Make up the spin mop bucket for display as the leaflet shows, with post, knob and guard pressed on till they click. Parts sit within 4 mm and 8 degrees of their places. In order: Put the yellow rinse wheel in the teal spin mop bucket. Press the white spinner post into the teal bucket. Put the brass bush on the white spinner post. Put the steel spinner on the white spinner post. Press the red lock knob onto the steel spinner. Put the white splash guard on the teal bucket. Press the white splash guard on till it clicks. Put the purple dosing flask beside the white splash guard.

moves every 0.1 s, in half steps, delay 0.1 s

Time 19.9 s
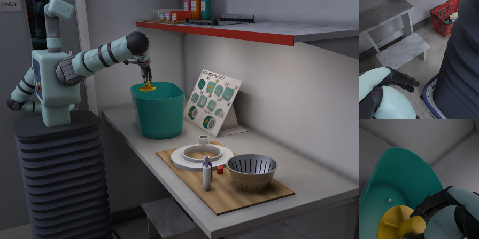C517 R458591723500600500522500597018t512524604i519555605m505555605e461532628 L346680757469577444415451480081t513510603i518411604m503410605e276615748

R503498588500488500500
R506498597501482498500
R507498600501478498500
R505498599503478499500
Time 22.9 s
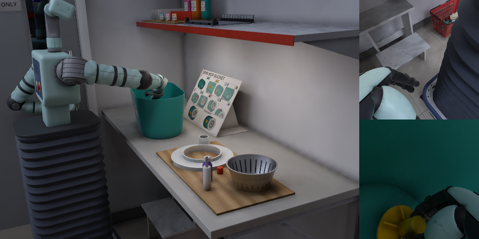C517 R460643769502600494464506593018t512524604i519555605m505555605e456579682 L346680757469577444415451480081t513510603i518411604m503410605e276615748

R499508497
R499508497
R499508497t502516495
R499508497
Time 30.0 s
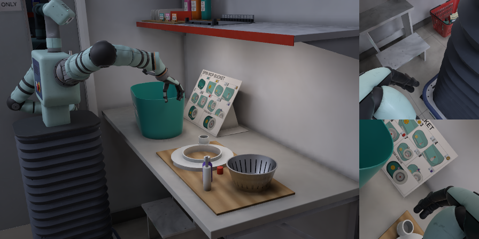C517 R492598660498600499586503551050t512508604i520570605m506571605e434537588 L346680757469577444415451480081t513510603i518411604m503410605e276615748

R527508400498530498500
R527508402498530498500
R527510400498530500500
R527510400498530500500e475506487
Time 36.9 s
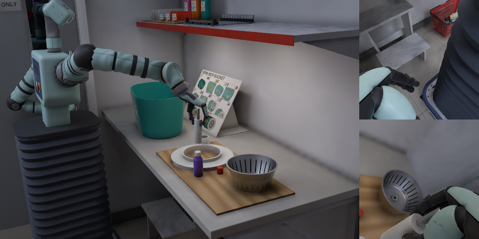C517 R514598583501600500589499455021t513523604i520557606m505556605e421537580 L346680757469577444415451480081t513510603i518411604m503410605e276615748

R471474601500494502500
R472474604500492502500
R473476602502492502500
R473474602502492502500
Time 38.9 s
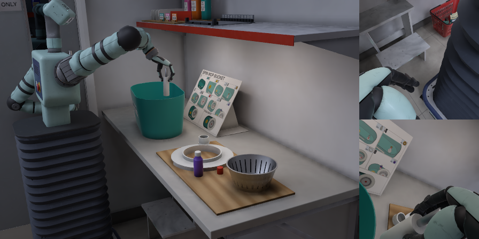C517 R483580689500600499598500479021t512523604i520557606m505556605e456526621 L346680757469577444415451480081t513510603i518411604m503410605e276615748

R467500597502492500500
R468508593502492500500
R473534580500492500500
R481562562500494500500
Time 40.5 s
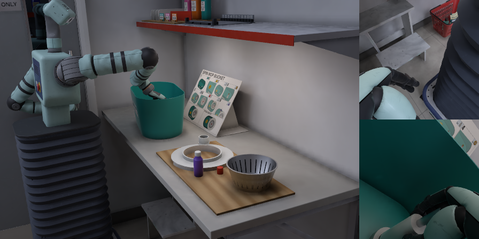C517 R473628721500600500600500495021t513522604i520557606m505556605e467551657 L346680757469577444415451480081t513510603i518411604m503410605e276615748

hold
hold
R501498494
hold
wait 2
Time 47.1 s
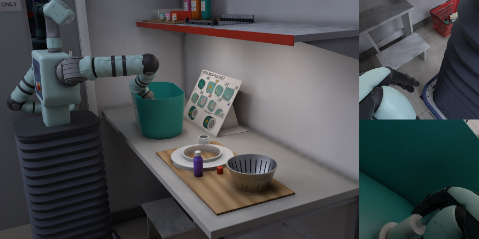C517 R473636719503600503600497495036t513515605i520564606m506563605e468557656 L346680757469577444415451480081t513510603i518411604m503410605e276615748

R500414498
R498410498
R498408500
R500408500
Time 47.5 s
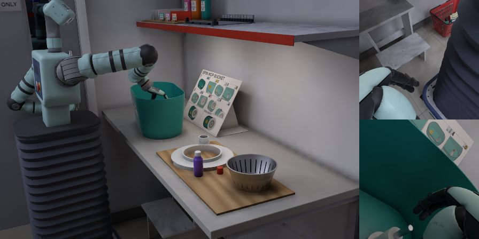C517 R473620719503600504600497496045t513511605i520568606m506568606e467546653 L346680757469577444415451480081t513510603i518411604m503410605e276615748

R500414500
R498424498
R498442498
R498462498
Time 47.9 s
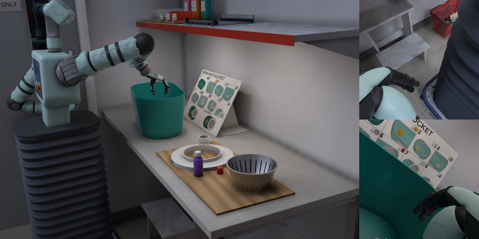C517 R473601719503600504600497495045t513511605i520568606m506568606e464534650 L346680757469577444415451480081t513510603i518411604m503410605e276615748

R500480500
R500492500
hold
hold
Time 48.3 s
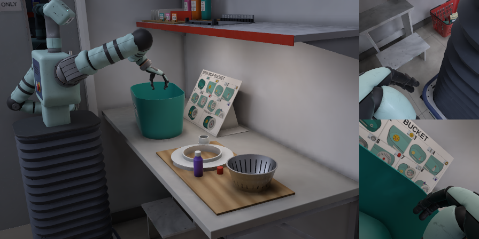C517 R473596719503600503600497495045t513511605i520568606m506568606e463531649 L346680757469577444415451480081t513510603i518411604m503410605e276615748

B500499500
B503492496
B508480490
B513467483
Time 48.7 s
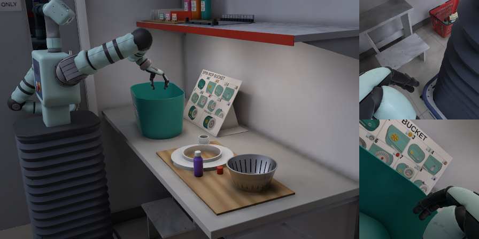C517 R474596718503600503600497494045t513511605i520568606m506568606e464531648 L347680756469577444415452481081t513510603i518411604m503410605e277615747

B517456478
B519449475
B519447474
B518450475
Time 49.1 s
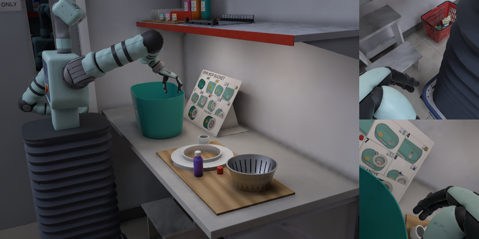C517 R493597693503600503599498488045t513511605i520568606m506568606e475531627 L369679741465577447414451487081t513510603i518411604m503410605e295615739

B516458479
B512469484
B506483491
hold
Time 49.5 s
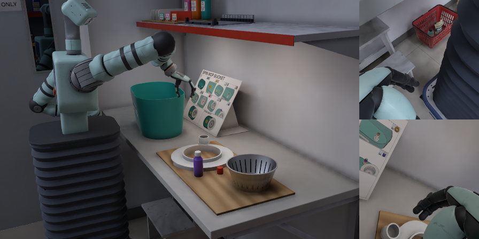C517 R506597672503600504598498482045t513511605i520568606m506568606e486531606 L385679728461577449413451492081t513510603i518411604m503410605e314614729

hold
hold
hold
hold
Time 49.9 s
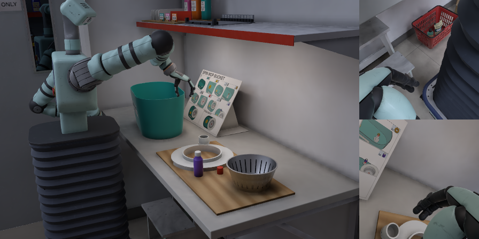C517 R504596674503600503598497482045t513511605i520568606m506568606e486531605 L384680729462577448413451492081t513510603i518411604m503410605e314615729

hold
hold
hold
hold
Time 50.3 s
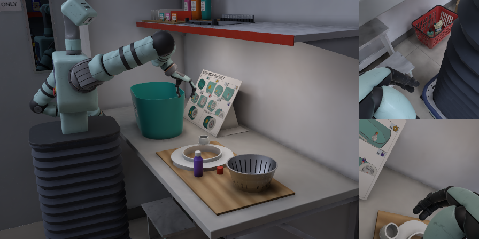C517 R506597673503600503598498482045t513511605i520568606m506568606e486531605 L385680728462577449413451492081t513510603i518411604m503410605e314615729

R515508476
R537522449
R552532433500502500500
R558538422
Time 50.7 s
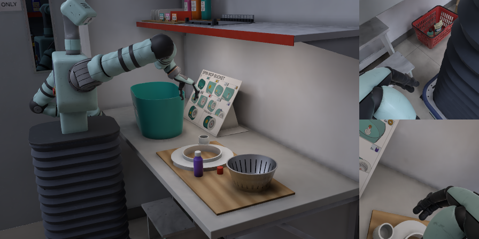C517 R511600667503600503598498482045t513511605i520568606m506568606e486534600 L384680729462577449413451492081t513510603i518411604m503410605e314615729

R558538422500504500500
R558536424498504500500
R556536425498504500500
R556538425500504500500
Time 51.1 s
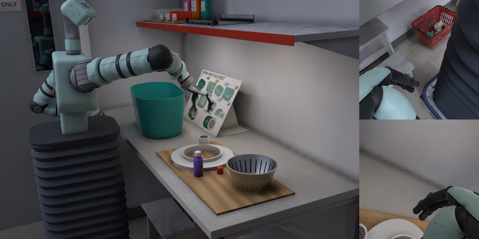C517 R524609650502600502598498479045t513511605i520568606m506568606e484542586 L384680728462577449413451492081t513510603i518411604m503410605e314615729

R556540425500504500500
R558540424498506500500
R558540426
R556542427500504500500
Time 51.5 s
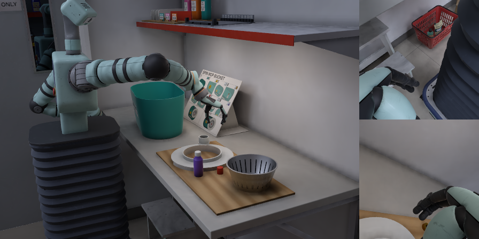C517 R538619633501600501597499475045t513511605i520568606m506568606e482548577 L384680728462577449413451492081t513510603i518411604m503410605e314615729

R556542427500504500500
R556542428500504500500e500520496
R556542428500506500500
R556542428498506498500
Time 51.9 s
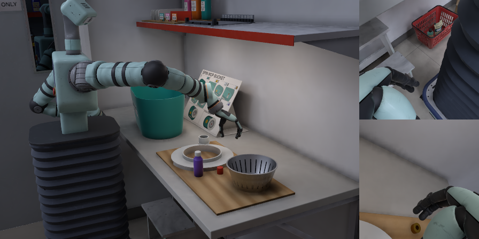C517 R551629617500600501596500473045t513511605i520568606m506568606e481553574 L384680728462577449413451492081t513510603i518411604m503410605e314615729

R554548431498504498500
R548552439500504498500
R533554459
R517550480500502498500
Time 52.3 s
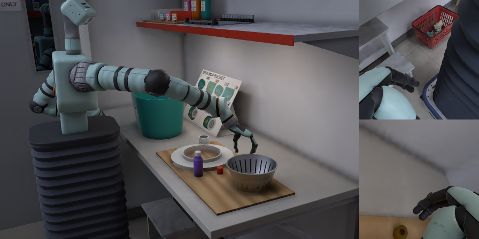C517 R562641602500600500595500469045t513510605i520568606m506568606e482561576 L384680728462577449413451492081t513510603i518411604m503410605e314615729

R506528494
R498506500
hold
hold
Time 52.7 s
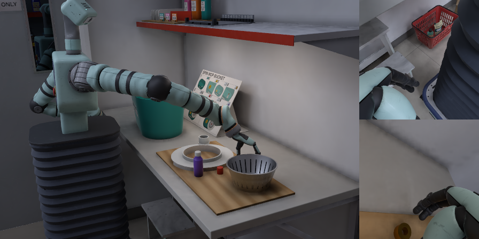C517 R564646601500600500595500469045t513510605i520568606m506568606e483567578 L385680728462577449413451492081t513510603i518411604m503410605e314615729

hold
hold
R500496504
hold
hold
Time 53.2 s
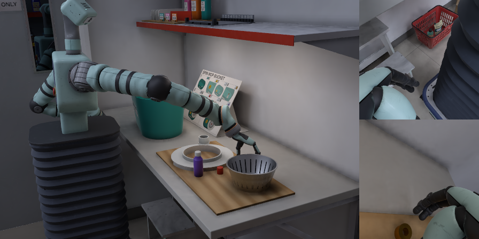C517 R564646601500600500595500469045t513510605i520568606m506568606e483567579 L384680728462577449413451492081t513510603i518411604m503410605e314615729

hold
R498510500t500506500i500495500m500495500
R498522498
R498524498t500506500i500495500m500495500
R498520498t500501500i500499500m500499500
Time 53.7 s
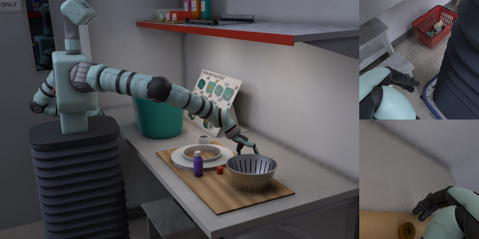C517 R564649601500600500595500469038t513514605i520565606m506565606e483569580 L384680728462577449413451492081t513510603i518411604m503410605e314615729

Rt500505499i500497499m500497499
Rt500502500i500497500m500497500
R498498500t500503500m500498500
Rt500507499i500496500m500496500
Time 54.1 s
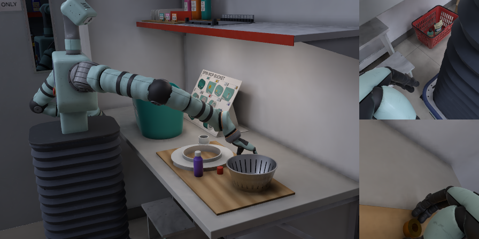C517 R564652601500600500595500469030t513518604i520561605m506561605e483571580 L384680728462577449413451492081t513510603i518411604m503410605e314615729

Rt501511498i499494499m500494499
Rt501512497i499493498m500494498
Rt501510498i499494499m500494499
Ri500495499m500495499
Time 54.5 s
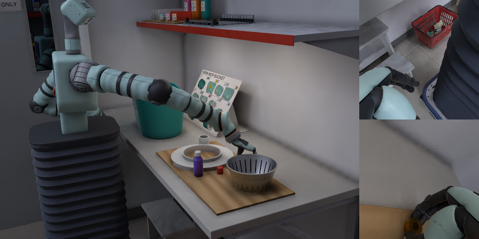C517 R564652601500600500595500469018t513526603i519556605m506556604e483571580 L384680728462577449413451492081t513510603i518411604m503410605e314615729

Rt500507498
Rt500508498i500494499m500495499
Rt500509498
hold
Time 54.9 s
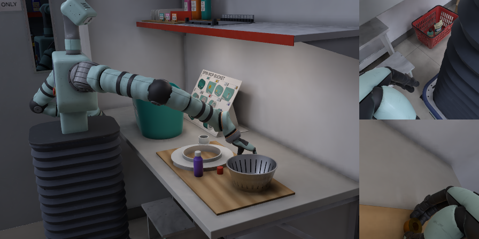C517 R564652601500600500595500469017t513526604i520555605m506556605e483571580 L384680728462577449413451492081t513510603i518411604m503410605e314615729

R498492500t500510497i499494499m499494498
R496466500
R494438506e498456484
R479426529500496500500
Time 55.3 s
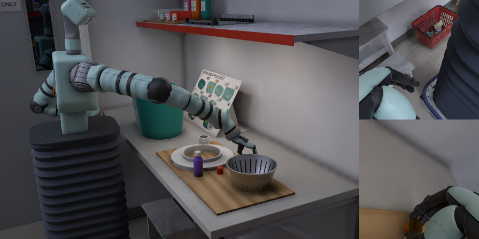C517 R564648601501600500595499469017t513526604i520555605m505555605e483569579 L385680728462577449413451492081t513510603i518411604m503410605e314615729

R463424551500494502500
R452434565500494502500
R446444573
R444450577500496500500
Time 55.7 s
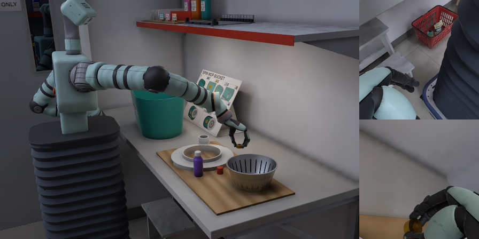C517 R554632614501600500596499473016t513526604i520555605m505555605e481556575 L384680728462577449413451492081t513510603i518411604m503410605e314615729

R444452577500494502500
R444454577500494502500
R444454577500494502500e509472520
R442454578500494502500e511472526
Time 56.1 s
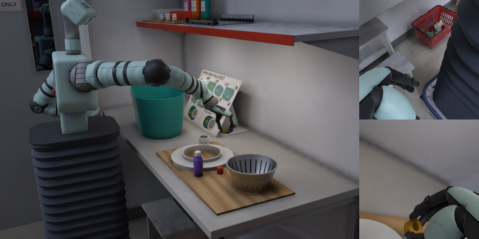C517 R544624629501600500597499476016t513526604i520555605m505555605e482553576 L384680728462577449413451492081t513510603i518411604m503410605e314615729

R442454578500494502500e513474532
R444452579500494500500
R444454580500494500500
R444454578500494502500
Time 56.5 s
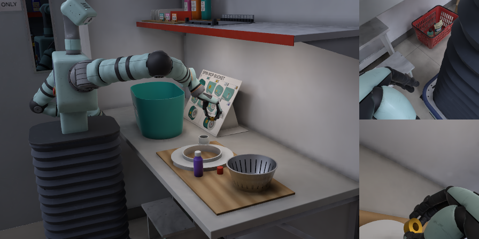C517 R531614646501600500598499481016t513526604i520555605m505555605e484546582 L384680728462577449413451492081t513510603i518411604m503410605e314615729

R444454576500494502500
R444454576500494502500
R444456576500494500500
R442460576500494500500
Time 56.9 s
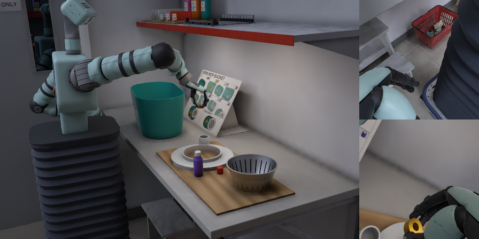C517 R519605663500600500599500485016t513526604i520555605m505555605e487541593 L384680728462577449413451492081t513510603i518411604m503410605e314615729

R440464578500494502500
R438470580500494502500
R438478580500494500500
R438486578502494500500
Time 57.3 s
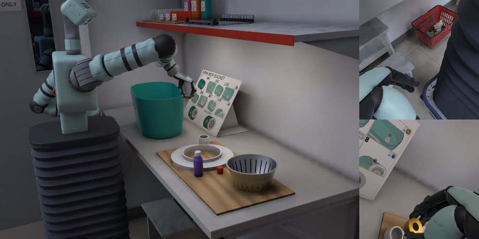C517 R506598680500600500599500489016t513526604i520555605m505555605e487534609 L384680728462577449413451492081t513510603i518411604m503410605e314615729

R436492578502494500500
R434496578500494500500
R436496578500496500500
R436494578502494500500
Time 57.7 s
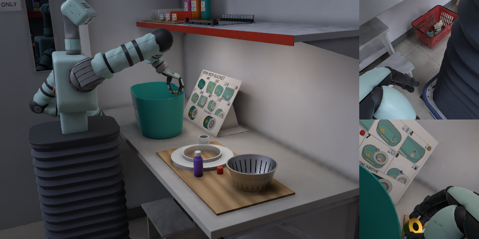C517 R492597698500600499600500494016t513526604i520555605m505555605e485530628 L384680729462577449413451492081t513510603i518411604m503410605e314615729

R436498578502494502500
R438512574500494502500t502510497i499494498m501494498
R444530566502494500500
R459558547502494500500e485546554
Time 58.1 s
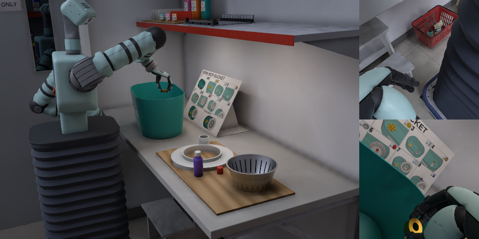C517 R478600715500600499600500498016t513526604i520554605m505555605e477529647 L384680729462577449413451492081t513510603i518411604m503410605e314615729

R477578527502494500500e497564540
R490576508e503560522
R498562498502498500500
R500534496
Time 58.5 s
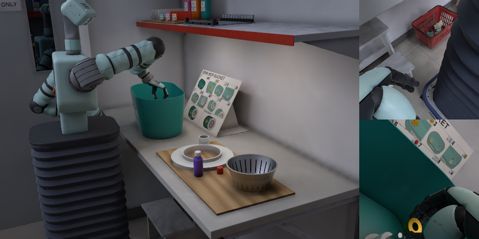C517 R473616721500600499600500501016t514526604i520554605m506555605e475541657 L384680729462577449413451492081t513510603i518411604m503410605e314615729

hold
hold
R498498498
hold
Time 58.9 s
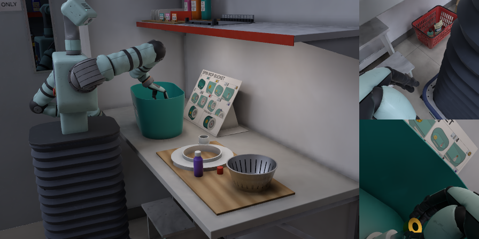C517 R473618721500600500600500501016t514526604i520554605m506555605e475544657 L384680729462577449413451492081t513510603i518411604m503410605e314615729

R498502496
R496506494502500498500
R496508494
R498508496
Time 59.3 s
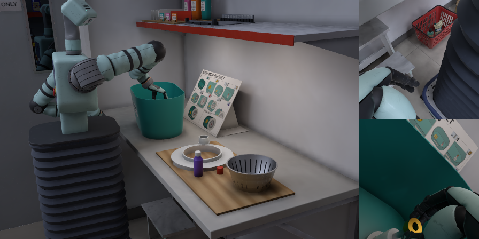C517 R473620720501600501600499501016t514526604i520554605m506555605e475544657 L384680729462577449413451492081t513510603i518411604m503410605e314615729

R498508496
R498508498t500510497m500495498
R500508498
R500508498
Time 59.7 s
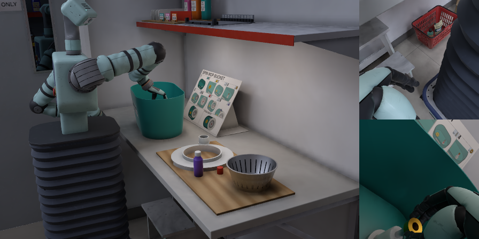C517 R473623720501600500600499501016t514526604i520554605m506555605e475546658 L384680729462577449413451492081t513510603i518411604m503410605e314615729

R498508498
R498508498
R498508498
R498508498
